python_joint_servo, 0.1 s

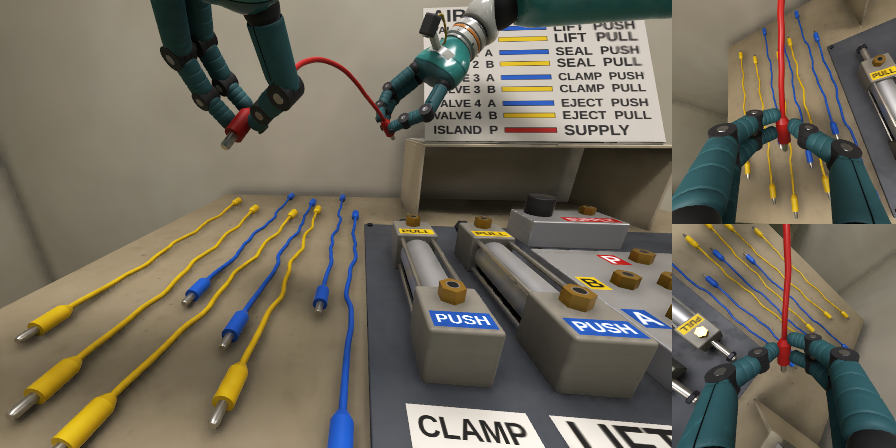R joints 77 82 -42 76 126 -77 -6, 585 -325 200, 21 65 -73, 91 14 39, 8, tips 0 -13 145, 12 11 146, -12 13 147. L joints 115 33 -70 123 55 -97 152, 451 -75 204, 66 -19 -72, -62 -68 -39, 7, tips 0 12 145, 12 -11 146, -12 -13 147. Torso joints 419. Base. Head -25 20. Camera 186 -39 191, 85 -40 -34, -42 -91 0
right.servo_j([1.340, 1.434, -0.730, 1.327, 2.196, -1.339, -0.102])
right.gripper.move(0.008)
right.move_thumb(0.000, -0.013, 0.145)
right.move_index(0.012, 0.011, 0.146)
right.move_middle(-0.012, 0.013, 0.147)
left.servo_j([2.002, 0.574, -1.221, 2.148, 0.954, -1.700, 2.648])
left.gripper.move(0.007)
left.move_thumb(0.000, 0.012, 0.145)
left.move_index(0.012, -0.011, 0.146)
left.move_middle(-0.012, -0.013, 0.147)
torso.move(0.419)
base.move(0.000, 0.000, 0.000)
head.move(-0.435, 0.348)

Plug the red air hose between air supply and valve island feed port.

right.servo_j([1.339, 1.437, -0.730, 1.335, 2.196, -1.337, -0.099])
right.gripper.move(0.000)
right.move_thumb(0.000, 0.007, 0.135)
right.move_index(0.012, -0.004, 0.139)
right.move_middle(-0.012, -0.004, 0.139)
left.servo_j([2.003, 0.576, -1.220, 2.154, 0.954, -1.702, 2.651])
left.gripper.move(0.000)
left.move_thumb(0.000, -0.009, 0.135)
left.move_index(0.012, 0.004, 0.139)
left.move_middle(-0.012, 0.004, 0.139)
base.move(-0.040, -0.030, -0.102)
head.move(-0.435, 0.347)
